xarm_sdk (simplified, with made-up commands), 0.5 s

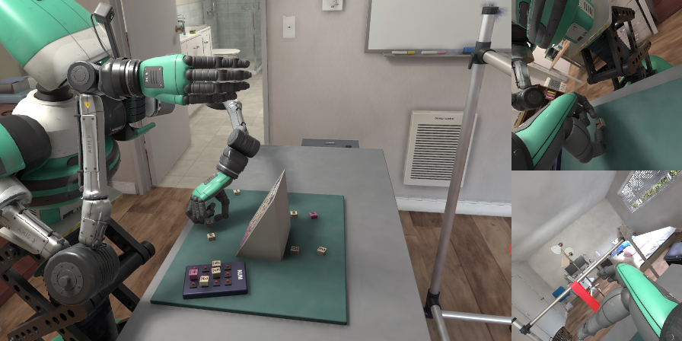R 498 8 440, 55 83 -13, 84 -53 15, 96, tips 15 -12 123, 21 106 124, 4 106 125, -13 107 122, -28 104 102. L 355 132 19, 15 -18 -97, 77 64 0, 12, tips 18 -28 106, 17 -67 108, 6 -44 74, -10 -40 66, -21 -39 59. Camera 837 -592 575, -39 81 -43, 91 42 -4
right.set_servo_cartesian([498.3, 8.0, 439.7, 130.1, -78.4, 107.1])
right.set_gripper_position(850)
right.move_thumb(15.0, -12.0, 123.1)
right.move_index(21.1, 105.7, 124.2)
right.move_middle(4.0, 106.3, 125.3)
right.move_ring(-12.5, 106.7, 121.6)
right.move_little(-28.1, 104.4, 102.2)
left.set_servo_cartesian([354.9, 132.4, 18.6, -179.9, 13.8, 129.8])
left.set_gripper_position(110)
left.move_thumb(17.5, -27.7, 106.3)
left.move_index(17.2, -66.6, 108.4)
left.move_middle(6.2, -43.7, 74.0)
left.move_ring(-9.9, -40.3, 66.1)
left.move_little(-21.5, -39.3, 59.2)

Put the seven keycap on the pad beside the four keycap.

right.set_servo_cartesian([498.1, 7.8, 439.8, 130.0, -78.4, 107.2])
left.set_servo_cartesian([354.6, 132.1, 16.0, -180.0, 13.8, 129.7])
left.set_gripper_position(72)
left.move_thumb(17.5, -32.7, 106.3)
left.move_index(18.2, -60.6, 107.3)
left.move_middle(6.2, -43.8, 74.2)
left.move_ring(-9.9, -40.3, 66.2)
left.move_little(-20.8, -39.0, 58.5)
